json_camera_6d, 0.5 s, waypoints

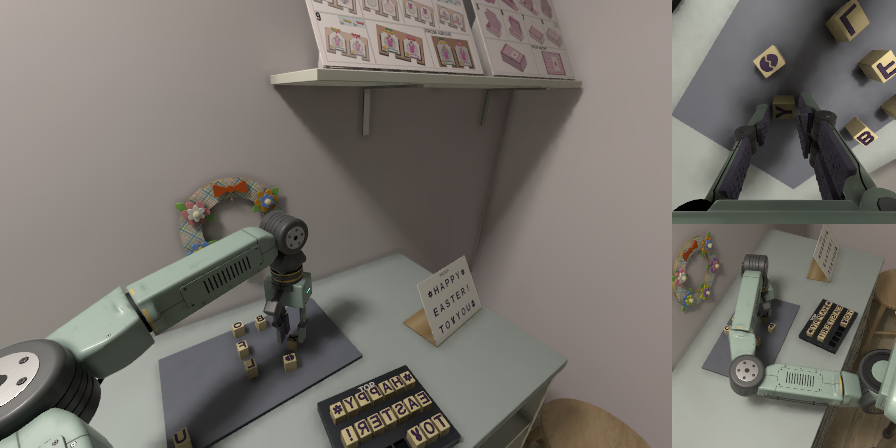R -96 238 627, 0 91 41, -97 -10 24, 31. Base. Camera 532, 0 -91 -41
{"arm": {"position": [-0.096, 0.238, 0.627], "rotation": [-0.258, 0.401, -0.879, -0.966, -0.104, 0.235], "gripper": 0.031}, "base": [0.000, 0.000, 0.000]}

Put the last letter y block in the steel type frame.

{"arm": {"position": [-0.096, 0.250, 0.632], "rotation": [-0.257, 0.402, -0.879, -0.966, -0.104, 0.236], "gripper": 0.000}, "base": [0.000, 0.000, 0.000]}
